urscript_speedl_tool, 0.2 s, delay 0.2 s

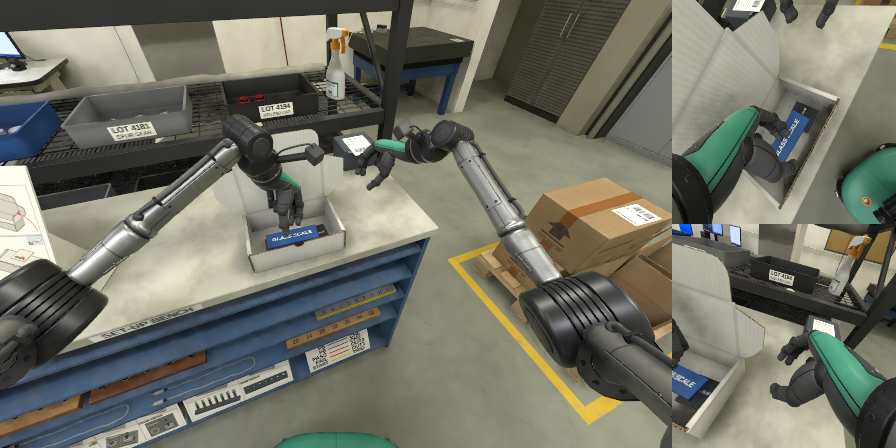R 75 377 537, -47 88 -3, -35 -15 92, 38, tips 15 20 124, 24 73 125, 6 74 125, -10 40 66, -22 39 60. L -100 409 404, 1 94 -35, -18 -34 -92, 38, tips 15 -20 125, 23 -73 125, 6 -73 125, -10 -40 66, -22 -39 60. Base. Head 0 42. Camera 699, 0 71 71, 100 0 0

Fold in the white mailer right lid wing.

speedl(in_tool([0.111, 0.022, 0.080, 0.00, 0.00, 0.00]), a=5) # right
rq_move(153) # right
set_thumb([0.000, 0.000, 0.000]) # right
set_index([0.000, 0.000, 0.000]) # right
set_middle([0.000, 0.000, 0.000]) # right
set_ring([0.000, 0.000, 0.000]) # right
set_little([0.000, 0.000, 0.000]) # right
speedl(in_tool([0.000, 0.000, 0.000, 0.00, 0.00, 0.00]), a=5) # left
rq_move(154) # left
set_thumb([0.000, 0.000, 0.000]) # left
set_index([0.000, 0.000, 0.000]) # left
set_middle([0.000, 0.000, 0.000]) # left
set_ring([0.000, 0.000, 0.000]) # left
set_little([0.000, 0.000, 0.000]) # left
set_base([0.000, 0.000, 0.00])
set_head([0.00, 0.00])
